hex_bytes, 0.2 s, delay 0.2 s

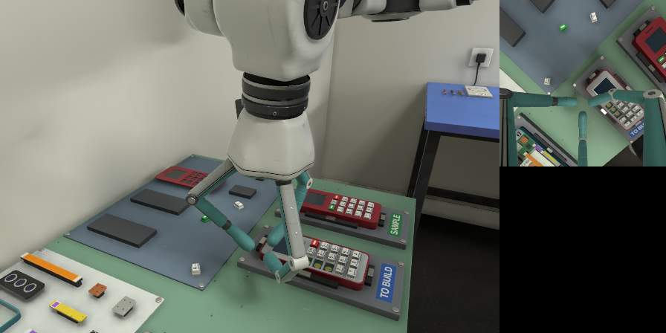R 14 283 320, -4 99 10, 98 6 -18, 21, tips 0 -17 167, 14 8 167, -15 8 168. Base. Camera 1105, 0 43 90, 100 1 0

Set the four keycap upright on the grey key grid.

8206F18707E679E6E1E1C800800800800800800800800800800800800
